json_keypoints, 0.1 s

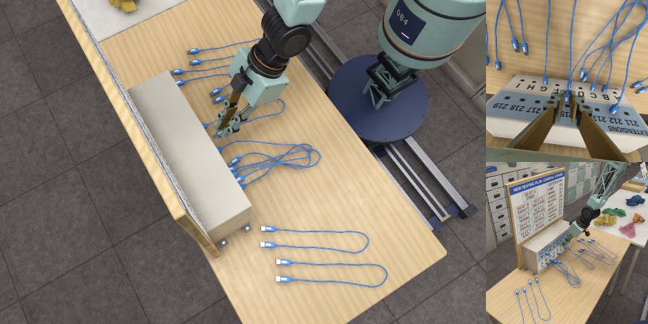R 852 54 158, 50 -1 -87, 1 100 0, 15. Camera 1017 463 1093, -15 -30 -94, -86 51 -2
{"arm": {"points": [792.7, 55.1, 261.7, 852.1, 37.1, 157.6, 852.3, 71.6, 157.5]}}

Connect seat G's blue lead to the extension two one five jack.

{"arm": {"points": [797.5, 60.7, 264.6, 857.2, 50.5, 160.5, 857.3, 70.5, 160.5]}}
